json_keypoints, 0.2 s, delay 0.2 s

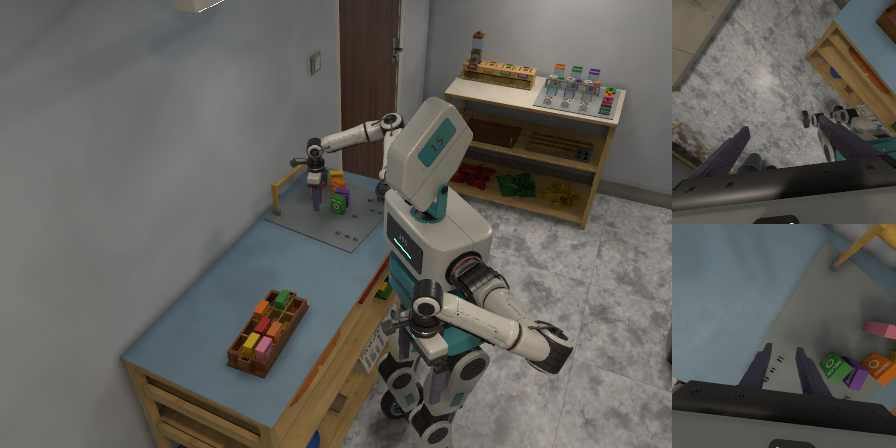R 161 -638 151, 0 0 -100, -54 -84 0, 44. L 330 399 376, 0 0 -100, 0 -100 0, 128. Base. Camera 830 1096 1481, -31 -73 -61, -91 41 -2
{"right": {"points": [161.1, -637.6, 271.4, 178.6, -610.5, 151.4, 144.2, -664.6, 151.3]}, "left": {"points": [330.0, 399.4, 496.4, 330.0, 325.2, 376.5, 329.9, 473.2, 376.3]}, "base": [0.0, 0.0, 0.000]}

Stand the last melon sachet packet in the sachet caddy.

{"right": {"points": [76.2, -690.3, 263.1, 100.8, -669.8, 143.1, 52.0, -711.3, 143.1]}, "left": {"points": [329.9, 399.3, 496.3, 329.9, 325.2, 376.3, 329.8, 473.2, 376.2]}}
